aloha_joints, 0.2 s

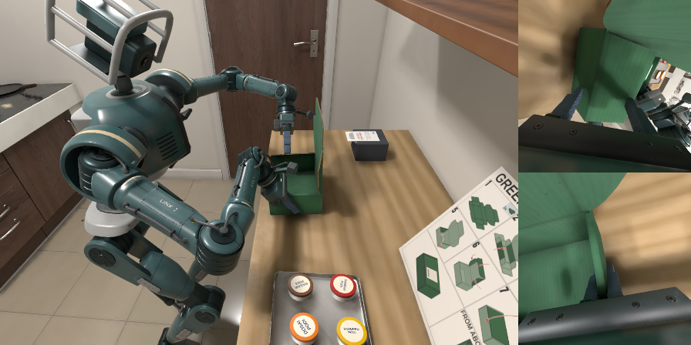R joints 71 28 -86 116 38 -90 85, 470 -55 809, 57 0 -82, 1 -100 1, 9. L joints 76 60 -78 106 114 -63 39, 446 154 876, 1 -65 -76, 2 -76 65, 77. Torso joints 290. Base. Camera 453 -740 1417, -10 82 -57, 100 8 -6
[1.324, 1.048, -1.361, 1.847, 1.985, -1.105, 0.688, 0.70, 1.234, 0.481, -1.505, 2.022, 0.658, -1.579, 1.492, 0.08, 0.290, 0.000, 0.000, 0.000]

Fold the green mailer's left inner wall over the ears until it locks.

[1.344, 1.041, -1.383, 1.879, 1.900, -1.089, 0.758, 0.70, 1.230, 0.484, -1.512, 2.025, 0.640, -1.573, 1.496, 0.00, 0.290, 0.000, 0.000, 0.000]
